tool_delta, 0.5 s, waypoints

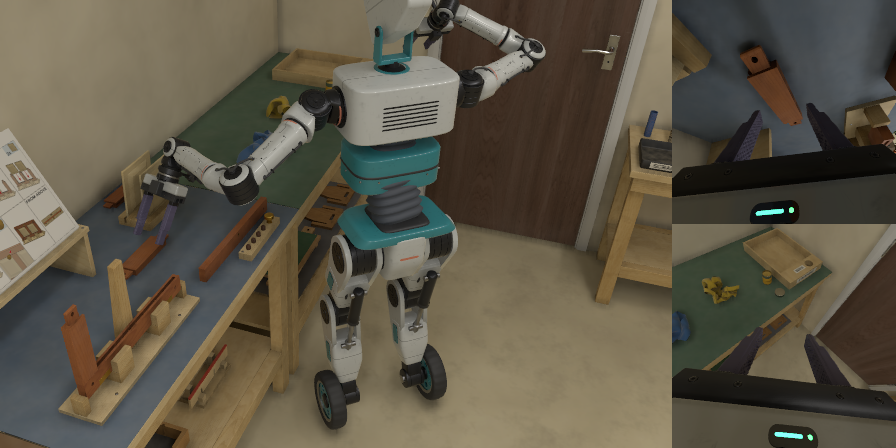R 302 817 2331, -26 72 65, 93 0 36, 72. L -507 1128 1588, -31 82 -48, 84 0 -54, 76. Base. Camera 1194, 1 56 83, 100 -2 0

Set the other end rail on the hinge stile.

R500500500 L503497556501499500500 B500500500
